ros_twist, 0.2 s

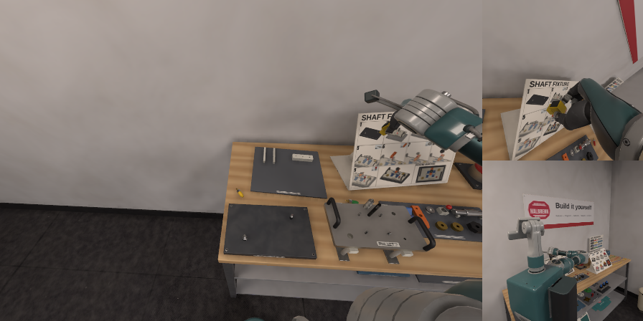R 417 -625 295, 22 -28 -93, 43 -83 35, 6, tips 18 33 124, 15 61 126, 6 45 62, -10 43 56, -22 42 51. Base. Head -20 47. Camera 126 -34 662, 64 -23 -73, -34 -94 0

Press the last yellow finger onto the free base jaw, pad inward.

twist: {linear: {x: 0.001, y: 0.003, z: 0.001}, angular: {x: 0.00, y: 0.00, z: 0.00}}
gripper: {position: 0.000}
thumb: {thumb_x: 0.000, thumb_y: 0.000, thumb_z: 0.000}
index: {index_x: 0.000, index_y: 0.000, index_z: 0.000}
middle: {middle_x: 0.000, middle_y: 0.000, middle_z: 0.000}
ring: {ring_x: 0.000, ring_y: 0.000, ring_z: 0.000}
little: {little_x: 0.000, little_y: 0.000, little_z: 0.000}
cmd_vel: {linear: {x: -0.082, y: -0.197}, angular: {z: 0.01}}
head: {pan: 0.00, tilt: 0.00}
